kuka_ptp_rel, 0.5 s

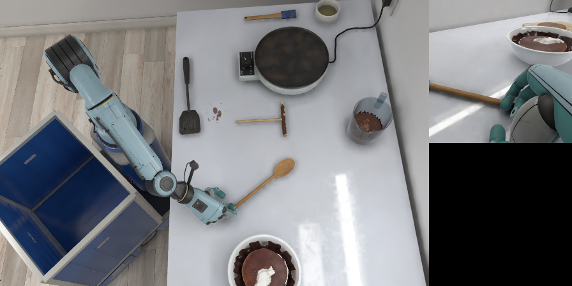R joints 98 -6 27 107 74 28 -50, 310 -607 884, 55 -9 -83, -12 -99 3, 14, tips 20 33 128, 21 77 128, 8 52 88, -12 48 79, -26 46 70. Camera 111 -906 2212, 22 33 -92, 70 -71 -9

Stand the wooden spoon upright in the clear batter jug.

PTP_REL {A1 -2.86, A2 2.49, A3 -3.99, A4 -1.61, A5 -5.41, A6 -1.33, A7 8.27}
GRIP(17.2)
SET_index({index_x -0.2, index_y 1.1, index_z 0.6})
